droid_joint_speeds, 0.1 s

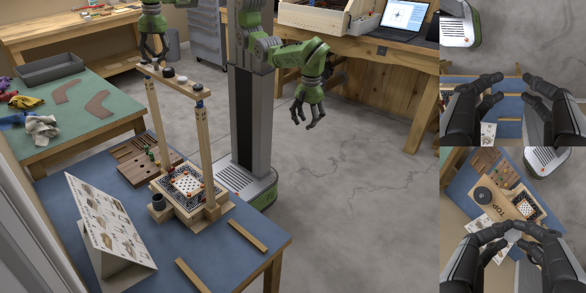R joints -43 86 12 14 54 -148 -40, 559 206 1289, 6 -9 -99, -76 64 -11, 0, tips 19 -6 143, 18 7 143, -18 14 145, -18 -17 146. L joints 70 -3 79 36 59 -146 -101, 241 632 1064, 0 0 -100, 0 100 0, 30, tips 18 23 147, 18 -23 147, -18 -23 147, -18 23 146. Torso joints 823. Base. Camera 1055 1155 1663, -50 -63 -60, -75 65 -6

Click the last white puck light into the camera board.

[0.01, -0.08, 0.07, 0.01, 0.00, 0.00, 0.00, 1.00, 0.000, 0.000, 0.000, 0.000, 0.000, 0.000, 0.000, 0.000, 0.000, 0.000, 0.000, 0.000, 0.00, 0.00, 0.00, 0.00, 0.00, 0.00, 0.00, 0.77, 0.000, 0.000, 0.000, 0.000, 0.000, 0.000, 0.000, 0.000, 0.000, 0.000, 0.000, 0.000, 0.000, 0.000, 0.000, 0.00]
